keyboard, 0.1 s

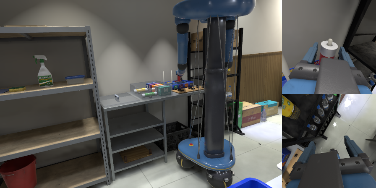R 1003 180 2025, 18 91 38, 90 0 -43, 94. L 495 247 2261, 16 1 99, 99 0 -16, 68. Base. Camera 1234, -2 22 98, 100 7 0

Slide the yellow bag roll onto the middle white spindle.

L> a9 r8 s16 k1 q1 j1
